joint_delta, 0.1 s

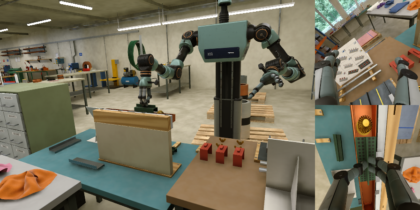R joints 43 6 70 6 -103 -3, 654 -282 357, 17 2 -99, 99 2 17, 0, tips 0 -7 145, 12 8 146, -12 7 146. L joints -15 36 130 17 -42 76, 536 287 426, 91 -14 -39, -34 -79 -52, 126, tips 0 75 145, 12 -74 147, -12 -74 147. Torso joints 877. Base. Camera 1598 338 614, -84 -49 -23, -49 87 -6

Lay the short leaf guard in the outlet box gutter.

R504499492499504499500t500523487i500481490m500480489 B500500500
